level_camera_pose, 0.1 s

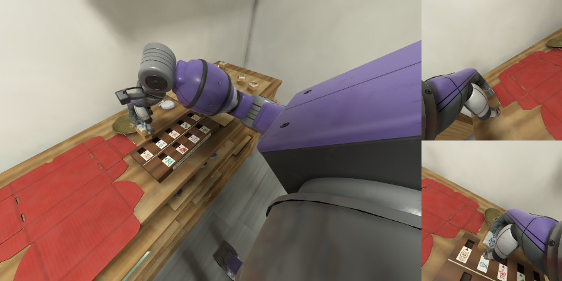R -211 317 320, -8 99 -14, -77 3 64, 37, tips 15 21 124, 24 73 125, 7 72 126, -10 43 56. L -548 267 -60, 16 98 11, 69 -3 -73, 17, tips 15 -24 124, 16 -69 126, 7 -43 74, -10 -40 66. Base. Head -51 50. Camera 1230, 0 77 64, 100 0 0
R447579330492599486423503564037t500500500i500500500m500500500r500500500 L363567235516598511569497427017t500500500i500500500m500500500r500500500 B500500500 E500500

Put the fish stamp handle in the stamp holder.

R449585334499600498422501562022t501519495i499489498m500490497 L357569231503600502566500425017i500501500
